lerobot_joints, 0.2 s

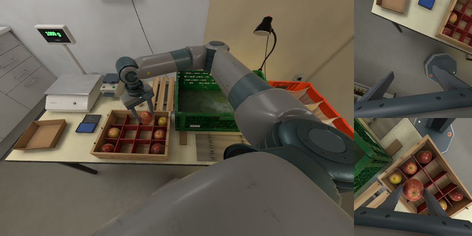R joints 83 26 -86 115 -96 94 77, 513 -65 187, 0 0 -100, -20 98 0, 68. L joints 94 88 -68 133 108 -108 48, 354 453 349, 0 0 -100, 0 -100 0, 128. Torso joints 704. Base. Head -29 55. Camera 118 -33 679, 51 -28 -82, -48 -88 0
{"right_j1.pos": 82.5, "right_j2.pos": 26.3, "right_j3.pos": -86.0, "right_j4.pos": 114.8, "right_j5.pos": -96.0, "right_j6.pos": 93.5, "right_j7.pos": 76.6, "right_grip.pos": 53, "left_j1.pos": 93.8, "left_j2.pos": 87.9, "left_j3.pos": -68.4, "left_j4.pos": 133.1, "left_j5.pos": 107.9, "left_j6.pos": -108.2, "left_j7.pos": 48.1, "left_grip.pos": 100, "t1.pos": 704.4, "forward.pos": 0.0, "left.pos": 0.0, "turn_left.pos": 0.0, "pan.pos": -28.8, "tilt.pos": 54.5}

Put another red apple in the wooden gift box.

{"right_j1.pos": 80.7, "right_j2.pos": 21.4, "right_j3.pos": -87.5, "right_j4.pos": 113.9, "right_j5.pos": -98.5, "right_j6.pos": 92.8, "right_j7.pos": 78.2, "right_grip.pos": 49, "left_j1.pos": 93.8, "left_j2.pos": 87.8, "left_j3.pos": -68.4, "left_j4.pos": 133.2, "left_j5.pos": 108.0, "left_j6.pos": -108.2, "left_j7.pos": 48.2, "left_grip.pos": 100, "t1.pos": 704.5, "forward.pos": 0.0, "left.pos": 0.0, "turn_left.pos": 0.0, "pan.pos": -28.8, "tilt.pos": 54.4}
